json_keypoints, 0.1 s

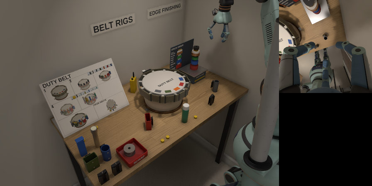R 459 -251 344, 0 0 -100, -75 -66 0, 64, tips 0 -40 146, 35 19 146, -34 20 146. Camera -252 790 832, 67 -45 -59, -58 -81 -4
{"arm": {"points": [458.4, -251.0, 463.7, 490.7, -223.3, 343.9, 427.4, -278.3, 343.6], "thumb": [0.0, -40.1, 146.1], "index": [34.9, 19.4, 146.2], "middle": [-34.3, 20.0, 146.2]}}

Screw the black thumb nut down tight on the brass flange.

{"done": true}
